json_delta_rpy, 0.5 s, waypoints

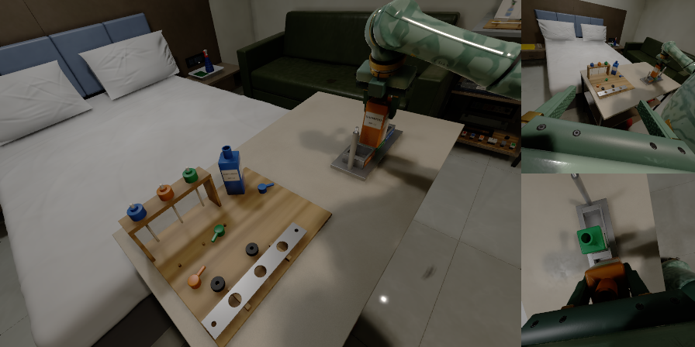R 14 -640 187, -20 -19 -96, -65 76 -1, 52. L 395 108 425, 14 -93 -35, -99 -13 -6, 110. Base. Camera 350 -117 509, -1 -74 -67, -99 12 -12

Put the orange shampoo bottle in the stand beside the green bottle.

{"right": {"position": {"x": -9.4, "y": 11.5, "z": -2.3}, "rotation": {"roll": 0.4, "pitch": 0.3, "yaw": -0.5}, "grip": 0.42}, "left": {"position": {"x": 0.3, "y": -0.1, "z": -0.2}}}
